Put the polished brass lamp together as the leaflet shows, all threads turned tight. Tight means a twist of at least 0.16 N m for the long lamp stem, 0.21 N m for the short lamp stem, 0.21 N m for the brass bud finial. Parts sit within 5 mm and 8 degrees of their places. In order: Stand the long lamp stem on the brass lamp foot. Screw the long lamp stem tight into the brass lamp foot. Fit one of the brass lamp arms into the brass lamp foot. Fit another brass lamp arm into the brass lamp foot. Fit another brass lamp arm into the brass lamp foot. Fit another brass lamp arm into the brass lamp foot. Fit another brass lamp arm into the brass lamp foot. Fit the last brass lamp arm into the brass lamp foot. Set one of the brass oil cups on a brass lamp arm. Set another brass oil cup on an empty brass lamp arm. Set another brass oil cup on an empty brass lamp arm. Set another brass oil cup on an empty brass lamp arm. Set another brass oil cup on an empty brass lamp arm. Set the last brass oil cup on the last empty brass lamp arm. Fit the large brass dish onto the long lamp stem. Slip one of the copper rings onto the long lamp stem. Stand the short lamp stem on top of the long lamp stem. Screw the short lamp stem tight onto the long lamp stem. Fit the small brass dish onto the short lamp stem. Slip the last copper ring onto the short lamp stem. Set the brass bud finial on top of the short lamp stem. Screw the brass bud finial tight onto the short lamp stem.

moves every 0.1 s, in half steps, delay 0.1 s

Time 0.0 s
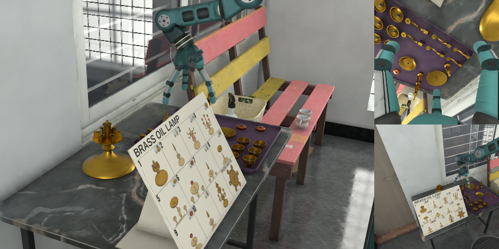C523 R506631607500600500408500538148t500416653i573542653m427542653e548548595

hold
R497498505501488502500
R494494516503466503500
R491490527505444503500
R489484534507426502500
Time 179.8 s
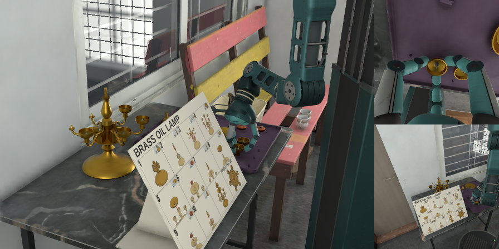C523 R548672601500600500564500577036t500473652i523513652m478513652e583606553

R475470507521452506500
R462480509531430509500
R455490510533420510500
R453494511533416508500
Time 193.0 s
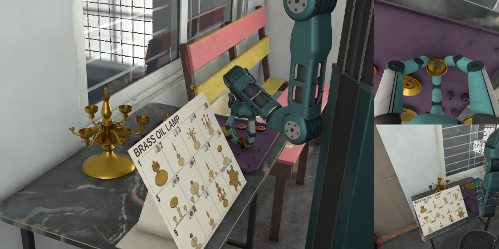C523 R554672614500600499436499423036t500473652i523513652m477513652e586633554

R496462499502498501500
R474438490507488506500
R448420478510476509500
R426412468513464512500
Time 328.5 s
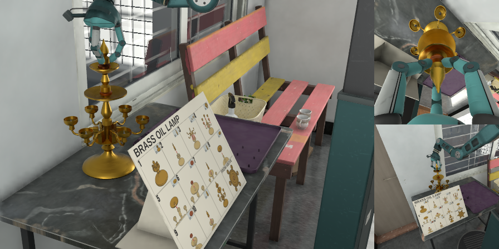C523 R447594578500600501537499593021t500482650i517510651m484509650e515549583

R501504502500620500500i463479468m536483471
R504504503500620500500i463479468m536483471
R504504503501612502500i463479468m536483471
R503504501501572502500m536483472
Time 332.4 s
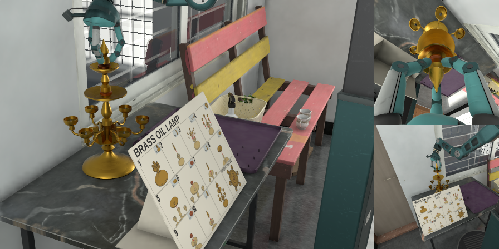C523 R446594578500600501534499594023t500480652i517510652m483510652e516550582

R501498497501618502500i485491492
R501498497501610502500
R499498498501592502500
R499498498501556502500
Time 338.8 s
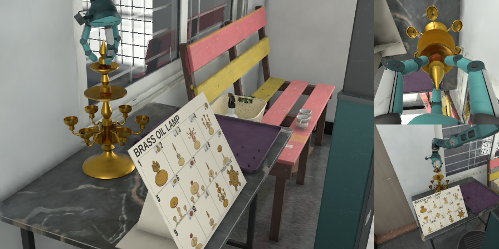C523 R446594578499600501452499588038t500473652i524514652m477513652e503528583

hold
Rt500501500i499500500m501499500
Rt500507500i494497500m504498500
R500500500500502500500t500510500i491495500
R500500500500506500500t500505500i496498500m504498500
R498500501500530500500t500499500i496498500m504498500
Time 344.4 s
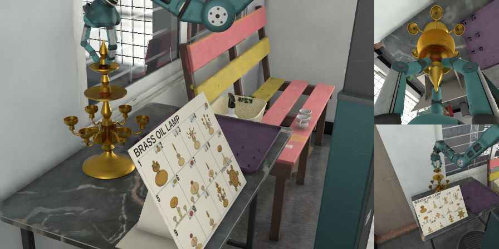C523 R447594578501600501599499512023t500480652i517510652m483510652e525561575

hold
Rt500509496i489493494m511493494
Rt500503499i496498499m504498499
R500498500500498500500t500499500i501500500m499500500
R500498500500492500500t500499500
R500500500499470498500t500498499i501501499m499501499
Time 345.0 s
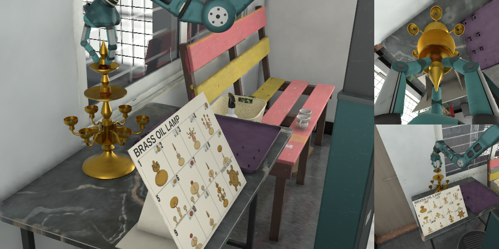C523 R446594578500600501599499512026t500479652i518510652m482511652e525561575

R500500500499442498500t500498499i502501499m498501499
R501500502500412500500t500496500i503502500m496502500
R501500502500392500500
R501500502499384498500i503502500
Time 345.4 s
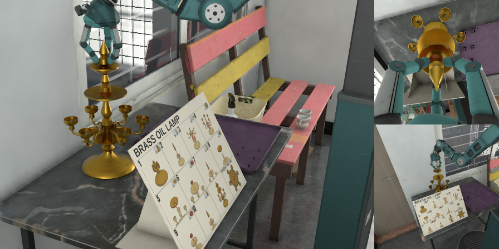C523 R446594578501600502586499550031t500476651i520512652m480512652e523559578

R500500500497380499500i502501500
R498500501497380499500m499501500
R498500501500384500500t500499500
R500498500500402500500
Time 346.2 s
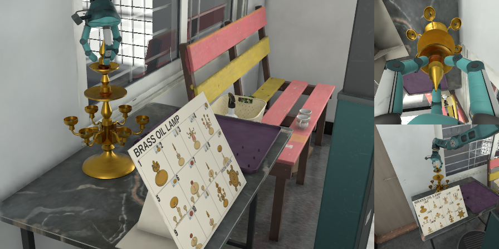C523 R446594578499600500456499590037t500473652i523513652m477513652e504529583

R503502501
hold
hold
Rt500503500i497498500m503498500
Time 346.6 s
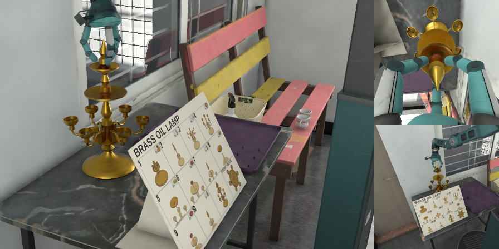C523 R447594578499600500452499588037t500473652i523513652m477513652e503528583

Rt500509500i492496500m508495500
R500500500500502500500t500501500i498499500m502499500
R500500500500506500500t500505498i492496497m508495497
R500500500500530500500t500509495i487493493m512493493
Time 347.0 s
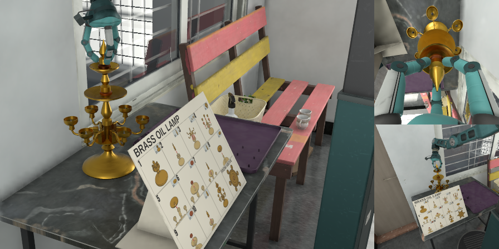C523 R446594578499600500453499588029t500477652i519511652m481511652e503528583

R500500500500558500500t500512495i485491492m515491492
R501500502500588500500
R501498502500608500500
R501498502501618502500
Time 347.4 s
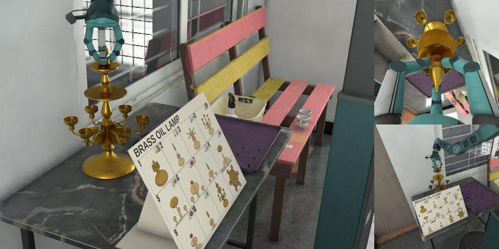C523 R446594578500600501502499600024t500479651i517510651m483510651e510541583

R500498500501620502500
R502498499500620500500
R502498499500616500500
R500498500501608502500
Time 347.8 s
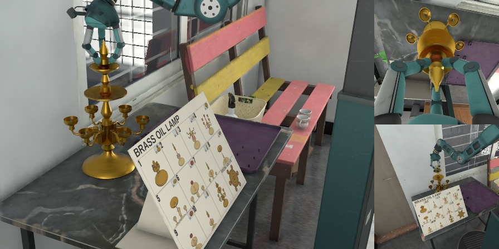C523 R446595578501600501579499562024t500479651i517510651m483510651e521556580

R500498500501592502500
R500498500501556502500
R500498500500520500500
hold
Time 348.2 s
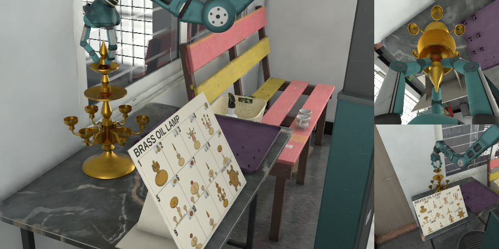C523 R446595578500600500599500512024t500479651i517510651m483510651e525561575

hold
Rt500507497i490494495m510494495
Rt500503499i497498498m504498498
R500498500502498499500t500499500i501500500m499500500
R500498500502494499500t500499500
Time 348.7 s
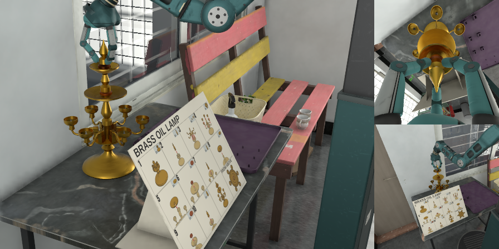C523 R446594578501600500599499512025t500479651i518510651m482510651e525561575

R500498500500470500500t500498500i501501500m499501500
R500500500500442500500t500498500i501501500m499501500
R501500502499412498500
R501500502499392498500t500500499
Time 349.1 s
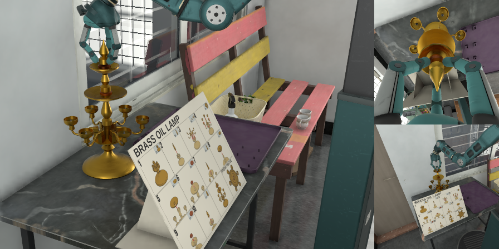C523 R446594578501600502591499541030t500476651i520511652m480512652e524560577

R500500500497384499500t500501500
R500500500498382501500t500499500i502501500m498501500
R498500501500380500500t500498501i503502500m497501500
R500500500500384500500t500497501i503502501
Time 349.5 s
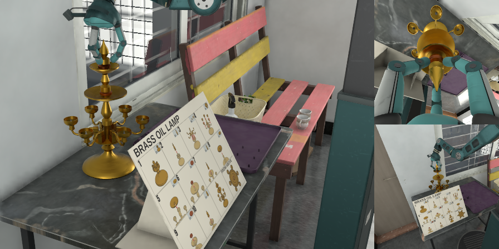C523 R446594578499600502527498596031t500476651i521512651m479512652e517551582

R499498498497402499500m498501501
R499498498499422498500
R500498500500440500500
R502500499500466500500
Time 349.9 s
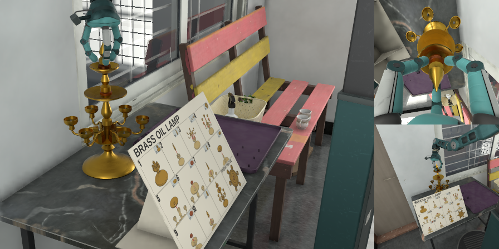C523 R446594578499600501461499592037t500474652i523513652m477513652e506534583

Rt500499501
hold
hold
Rt500504500i497498500m503498500
Rt500506500i496498500m504497500
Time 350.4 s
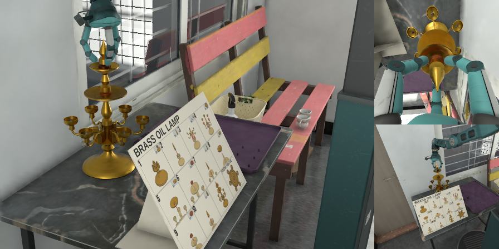C523 R446594578499600501452499588038t500473653i523513652m477514653e503528583

R500500500500502500500t500506500i496498500m504497500
R500500500500506500500t500506500i496498500m505497500
R501500502500530500500t500505500i496498500m505497500
R501500502500558500500t500502499i499500499m502499499
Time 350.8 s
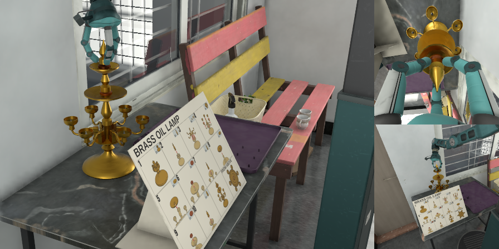C523 R446594578499600501454499589027t500479653i519511652m480511653e504529583

R498500501500588500500t500506497i494496497m507496496
R498502501500610500500t500511494i487493493m513493493
R500500500499618503500t500515493i484491492m517490491
R500500500501618502500
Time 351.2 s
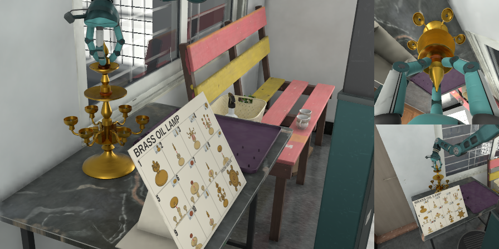C523 R446594578500600502513498599024t500480653i517510652m482511652e513546583

R500500500500618500500i486492493m516491492
R500498500500618500500
R500498500501610502500
R499498498501592502500
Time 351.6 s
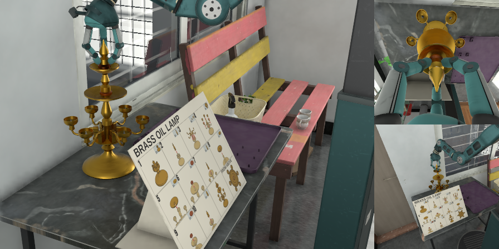C523 R446594578501600501585498553023t500480652i517510652m482510652e522558579

R499498498501556502500
hold
hold
Rt500510496i491494496m510493495
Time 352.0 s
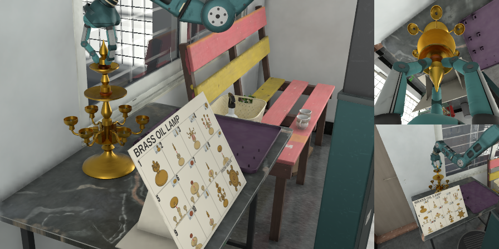C523 R446594578501600501599499511023t500480652i517510652m482510652e525561575

Rt500508497i492495496m509494496
Rt500503499i497498499m503498499
Rt500499500i500500499m499500500
R500500500500498500500i501500500
R500500500500494500500t500498500i501501500m499501500
R500500500500470500500t500498500i502501500m498501500
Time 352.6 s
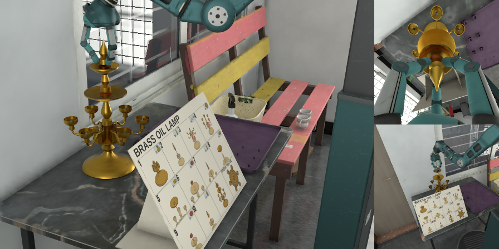C523 R446594578501600501599499513027t500478653i519511652m481511653e525561575

R500500500500442500500t500495500i504502500m496502500
R501502502499414498500i505503500
R501500502499392498500i503502500
R501500502500382500500
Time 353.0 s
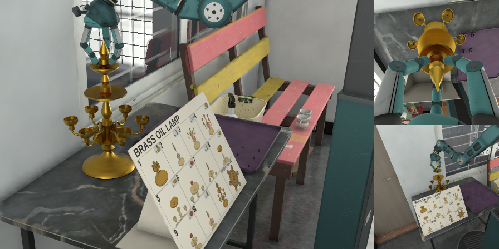C523 R446594578501600502581498559036t500474653i523513652m477513653e523559578

R500500500498380501500
R498500501497382499500
R497498499499384498500
R500498500500402500500
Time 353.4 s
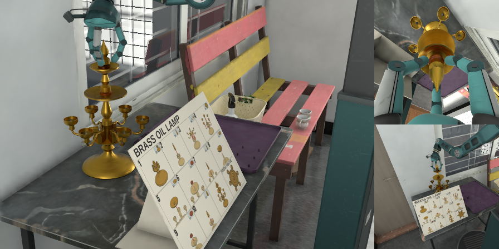C523 R446594578499600501505499600038t500473653i524514652m477514653e514547583

R500500500498422501500
R502500499500440500500
R502498499500466500500
hold
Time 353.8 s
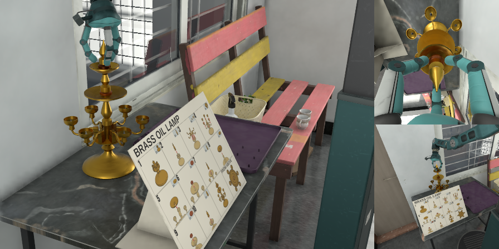C523 R446594578499600501453499588038t500473653i524514652m477514653e504530583

hold
hold
R500500500t500505500i497498500m504498500
R500500500500502500500t500506500i492495500m505497500
Rt500506500i496498500m505497500
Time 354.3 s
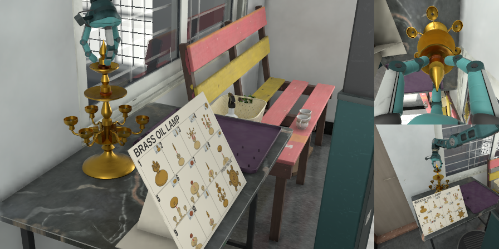C523 R446594578499600500452499588034t500476653i523513653m478513653e503528583

R500500500500506500500t500506500i495497500m505497500
R500500500500530500500t500503499i497498499m503498499
R500500500500558500500t500506497i493496496m507496496
R501502502500588500500t500509495i489494494m512493493
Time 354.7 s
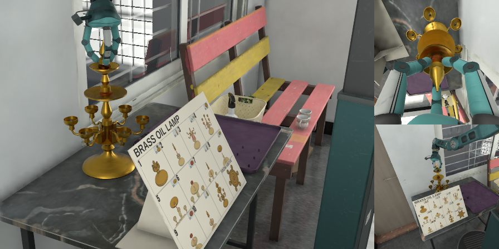C523 R446594578499600501466499594026t500479653i518511653m481511653e505532583

R501500502500610500500t500512494i486492492m515492492
R500498500500618500500
R502498499500618500500t500512494i485491492m516491491
R502498499500618500500
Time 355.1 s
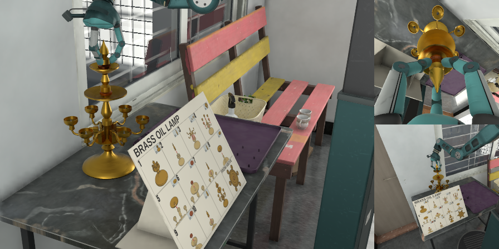C523 R446595578501600501544498590023t500481652i517510651m482510652e516550582

R502498499501618502500
R502498499501610502500
R501498497501594502500
R501498497501556502500
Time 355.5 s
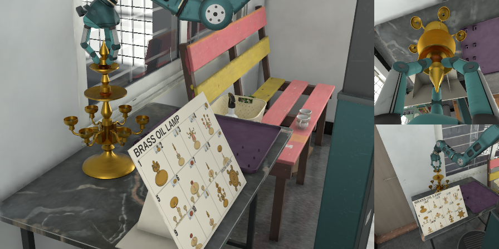C523 R446595578501600500596499528023t500481652i517510651m482510652e524560577

hold
R499498498502502499500
Rt500510496i488493494m513492493
Rt500508497i490495496m511494495
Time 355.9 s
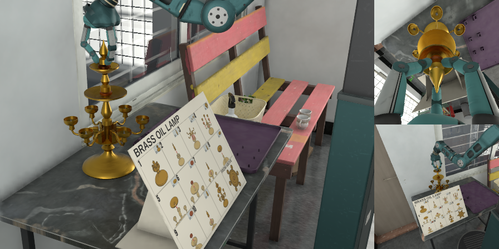C523 R446595578501600501599499512023t500481652i517510651m482510652e525561575

R501498497500500500500t500506498i492496497m508495496
Rt500502499i497498499m503498499
Rt500500499i500500499m499500500
R502498499500498500500t500499500i501500500
R502498499500492500500t500499500i501501500m499501500
R502500499500470500500t500498500i501501500m498501500
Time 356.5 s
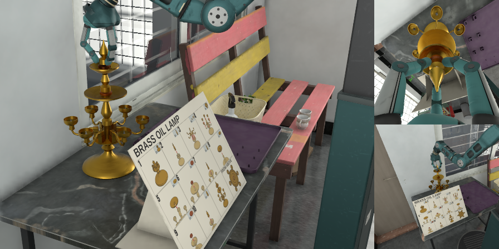C523 R446594578500600501599500512027t500479652i519511652m481511653e525561575

R500500500499444498500t500495500i503502500m496502500
R501500502499414498500t500494500i504502500
R499500503500392500500t500496500i504502500
R499500503500382500500i502501500
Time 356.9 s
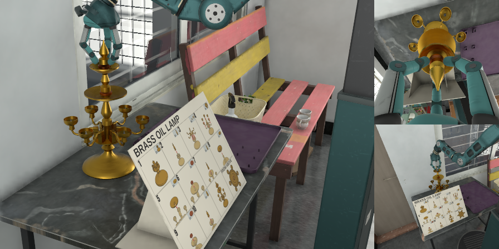C523 R446594578501600501587499550035t500474652i522513652m478513652e523559578

R498500501500380500500
R498500501498380501500
R500498500497384499500
R500498500499404498500
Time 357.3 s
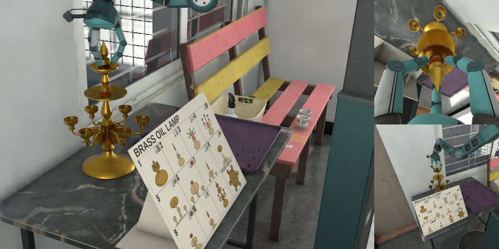C523 R446595578499600502516498599038t500473652i524514652m477513653e514547583

R500498500500422500500
R500500500500440500500
R502498499500466500500
R502498499
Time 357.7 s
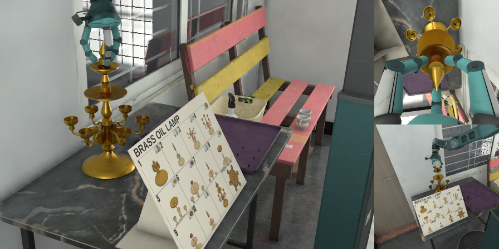C523 R446595578499600501456499590038t500473652i524514652m477513653e504530583

hold
hold
Rt500504500i497498500m504498500
R500500500500502500500t500509500i492495500
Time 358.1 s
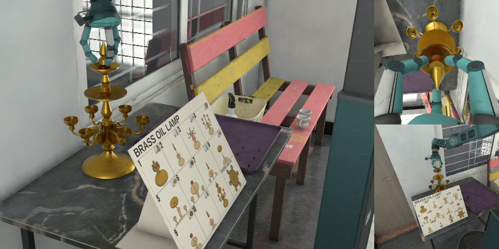C523 R446594578499600501452499588038t500473652i524514652m477513653e503528583

Rt500505500i494497500m504497500
R500502500500506500500t500505500i496497500m505497500
R500502500500530500500t500501499i499499499m502499499
R500500500500558500500t500506498i493496497m507496497
